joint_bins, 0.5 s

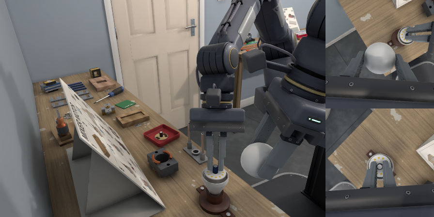R joints -37 61 -12 66 6 42 150, 581 144 113, 23 34 -91, 83 -55 0, 11. L joints -20 29 -34 86 12 50 134, 566 251 198, 30 -17 -94, -49 -87 0, 58. Torso joints 434. Camera 821 484 449, -32 -84 -43, -92 39 -7

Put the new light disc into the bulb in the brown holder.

129 128 128 130 128 126 127 17 128 128 128 128 128 128 128 121 128
